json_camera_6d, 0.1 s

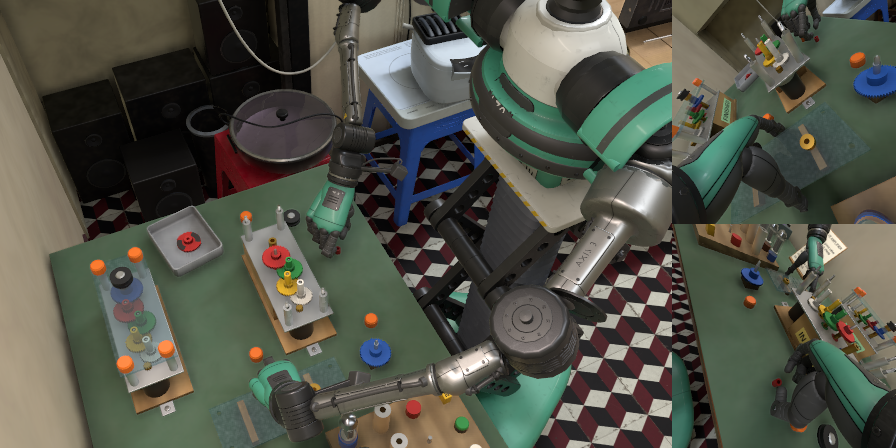R 2 43 1341, 0 64 77, -44 69 -58, 12, tips 18 28 106, 17 67 108, 6 44 74, -10 40 66, -21 39 60. L -78 299 1132, 1 63 78, 42 70 -58, 96, tips 15 12 123, 24 -105 124, 6 -106 125, -10 -40 66, -21 -39 60. Base. Camera 1085, 0 -63 -77
{"right": {"position": [0.002, 0.043, 1.341], "rotation": [0.900, 0.333, -0.281, -0.436, 0.692, -0.576], "gripper": 0.012, "thumb": [0.018, 0.028, 0.106], "index": [0.017, 0.067, 0.108], "middle": [0.006, 0.044, 0.074], "ring": [-0.010, 0.040, 0.066], "little": [-0.021, 0.039, 0.060]}, "left": {"position": [-0.078, 0.299, 1.132], "rotation": [0.909, -0.328, 0.256, 0.416, 0.704, -0.576], "gripper": 0.096, "thumb": [0.015, 0.012, 0.123], "index": [0.024, -0.105, 0.124], "middle": [0.006, -0.106, 0.125], "ring": [-0.010, -0.040, 0.066], "little": [-0.021, -0.039, 0.060]}, "base": [0.000, 0.000, 0.000]}

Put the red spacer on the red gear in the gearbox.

{"right": {"position": [0.002, 0.046, 1.345], "rotation": [0.900, 0.333, -0.281, -0.436, 0.692, -0.576], "gripper": 0.013, "thumb": [0.017, 0.027, 0.106], "index": [0.017, 0.066, 0.108], "middle": [0.006, 0.044, 0.073], "ring": [-0.010, 0.040, 0.066], "little": [-0.021, 0.039, 0.060]}, "left": {"position": [-0.078, 0.299, 1.132], "rotation": [0.909, -0.328, 0.256, 0.416, 0.704, -0.576], "gripper": 0.096, "thumb": [0.015, 0.012, 0.123], "index": [0.024, -0.105, 0.124], "middle": [0.006, -0.106, 0.125], "ring": [-0.010, -0.040, 0.066], "little": [-0.021, -0.039, 0.060]}, "base": [0.000, 0.000, 0.000]}
